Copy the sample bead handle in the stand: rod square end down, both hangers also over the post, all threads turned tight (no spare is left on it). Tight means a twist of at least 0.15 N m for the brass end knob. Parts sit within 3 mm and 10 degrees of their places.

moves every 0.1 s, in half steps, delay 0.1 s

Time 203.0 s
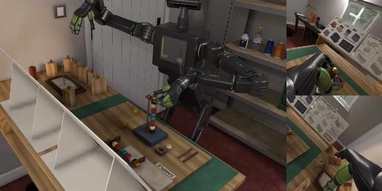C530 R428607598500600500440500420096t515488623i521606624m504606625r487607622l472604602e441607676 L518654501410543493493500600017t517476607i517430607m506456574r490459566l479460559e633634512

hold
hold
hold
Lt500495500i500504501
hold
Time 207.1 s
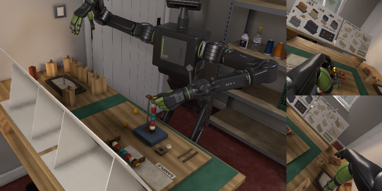C530 R429606598500600500440500420096t515488623i521606624m504606625r487607622l472604602e441607676 L519653502423543546551501586011t519472608i519436609m506455563r490457556l478459551e642619516

Lt499504499i499493499m500501506r501503503l501503503
Li499496500m500500506r500502506l501502505
Lt499499499i499500500m500500506r500501504
L502498501500498500500m500501505
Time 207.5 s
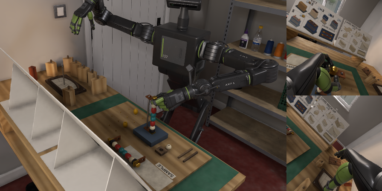C530 R428607598500600500440500420096t515488623i521606624m504606625r487607622l472604602e441607676 L519654503423543546552500586019t518477607i517429608m506455569r490460561l479461555e642619516

L502498501500494500500m500501504r500500502l500500502
L501498504500486500500r500500502
L501498502500478500500r500500502l500500502
L502498499500472500500r500500502
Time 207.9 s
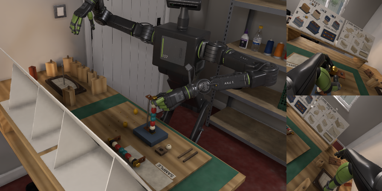C530 R428607598500600500440500420096t515488623i521606624m504606625r487607622l472604602e441607676 L519654503420544541546500589017t517476607i517430608m506456574r490460563l478461557e643623517

L502496499501468502500r500500502l501500502
L500496500499466502500r500500502
L499496502499466502500l500500501
L499496502501468502500
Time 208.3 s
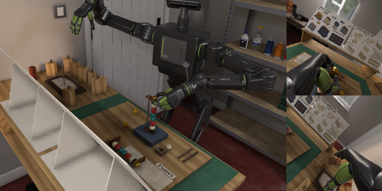C530 R429606598500600500440500420096t515488623i521606624m504606625r487607622l472604602e441607676 L518654502413544521524500597017t517476607i517430608m506456574r490460566l479461560e642630517

L499496502501468502500
L501498504500468500500
L501498504500470500500
L501498502500476500500e462504484
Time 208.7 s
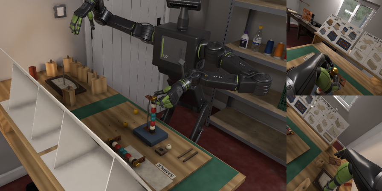C530 R428607598500600500440500420096t515488623i521606624m504606625r487607622l472604602e441607676 L518654502410543500500500600017t517476607i517430608m506456574r490460566l478461560e637633514

L501498502500484500500
L501498504500492500500
L502498501500496500500
hold
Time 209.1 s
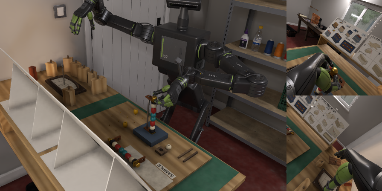C530 R428607598500600500440500420096t515488623i521606624m504606625r487607622l472604602e441607676 L518654501410543491490500599017t517476607i517430608m506456574r490460566l478461560e631634512

hold
hold
L501500502t500495499i500505500
L501500504
L501500504i500505500
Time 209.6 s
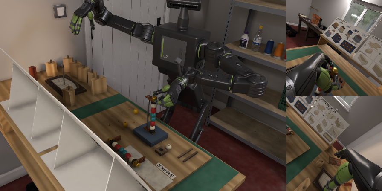C530 R428607598500600500440500420096t515488623i521606624m504606625r487607622l472604602e441607676 L518654501410543491490500599014t517473606i517433608m506456574r490460566l478461560e631634511

L501500504t500498500i500505500
Li500505500
Lt500498501i500500499
L502498501500504500500t500497499i501504498
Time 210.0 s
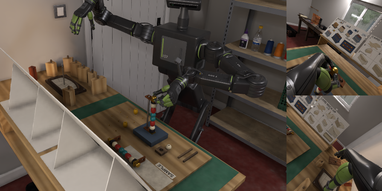C530 R428607598500600500440500420096t515488623i521606624m504606625r487607622l472604602e441607676 L518654502410543491490500599009t517471606i518437608m506457574r490460566l478461560e631635511

L502498499500510500500t501488494i503513493m500500497r500500497l501499498
L502498499500516500500t502481489i504521488
L502498499500524500500m500500497r500500497l501500497
L502498499500530500500t502478487i504522486m500500497r500500497l501500497
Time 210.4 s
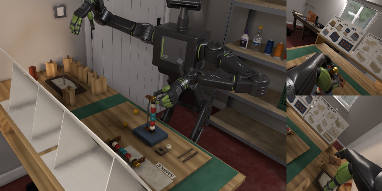C530 R428607598500600500440500420096t515488623i521606624m504606625r487607622l472604602e441607676 L518654502410544499498500600008t519470606i519437608m506456571r490460563l479460558e634634513

L502498501500532500500m500500497r500500497
L502498501500534500500i504522487m500500497r500500497l500500498
L502500501500534500500t502476485i505522487m500500497r500500497l500500498
L502500501499534498500t502475484i505523486m500500497l500500498
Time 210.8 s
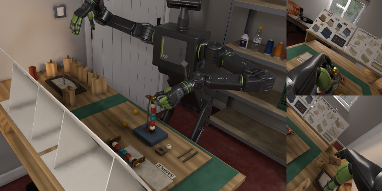C530 R429607598500600500440500420096t515488623i521606624m504606625r487607622l472604602e441607676 L518654502412543520522500597008t519470608i518438608m506456567r490460560l479460555e641631516

L503500503499534498500m500500497r500499498l500499498
L503500503500532500500r500499498l500499498e501468498
L503500503500528500500m500499498
L501500504500520500500
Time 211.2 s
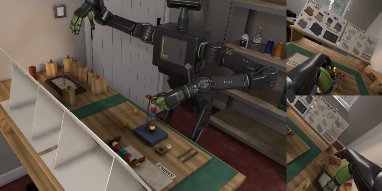C530 R429606598500600500440500420096t515488623i521606624m504606625r487607622l472604602e441607676 L519654502419543540545500590008t519470608i518438608m506456564r490459557l479459552e643626517

L503500503500512500500m500499499r499499499l500499499
hold
L501500504499504498500
L502500506t501475483r500498499
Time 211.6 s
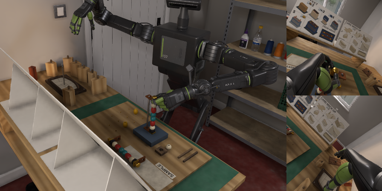C530 R428607598500600500440500420096t515488623i521606624m504606625r487607622l472604602e441607677 L519653502422543546551501586009t519470608i518438608m506455563r490458556l478459551e642620516

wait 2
Lt501480488i504518490
Lt500493496i501507497
Lt500501500i500499500r500501500
Lt500504500i500497500
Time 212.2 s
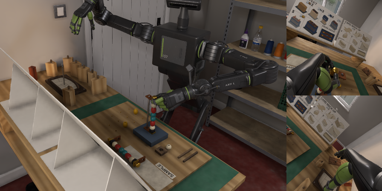C530 R428607598500600500440500420096t515488623i521606624m504606625r487607622l472604602e441607677 L519653502422543546552501586009t519470608i518438608m506455563r490457555l478458551e642619516

L501500504t500506502i499495500
Lt499506500i499493499m500501505r500500503l500501504
Lt499503499i499493500m500500506r500501504l500501503
Lt499501498m500500506r500502507l501502506
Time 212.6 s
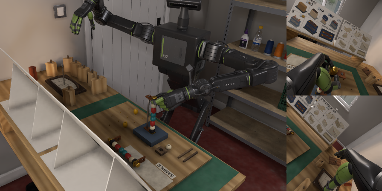C530 R429606598500600500440500420096t515488623i521606624m504606625r487607622l472604602e441607676 L519654503423544546552501586017t518476609i517432608m506456564r490458556l478459552e642619516

L502500501500498500500m500500506r500501504l500500503
L503500503502496499500m500501505r500500504l500500503
L501498504500490500500i500501500r500500502l500500502
L501498502500482500500i500502500r500500502
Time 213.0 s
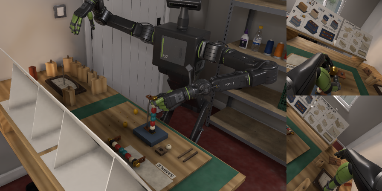C530 R428607598500600500440500420096t515488623i521606624m504606625r487607622l472604602e441607676 L519654503422544546551500586019t517477607i517428608m506456573r490459563l478460557e642620516

L502498501500476500500m500500501r500500502
L502496501501470502500l501500501
L502496501499468502500i500501500r500501501
L501496502499466502500
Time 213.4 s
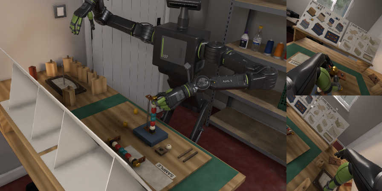C530 R429607598500600500440500420096t515488623i521606624m504606625r487607622l472604602e441607676 L519654503416544532536500593018t517477607i517430608m506456574r490459565l478460559e643628517

L501496502501466502500l500501500
L499496504501466502500
L501498504500468500500
L501498504500470500500
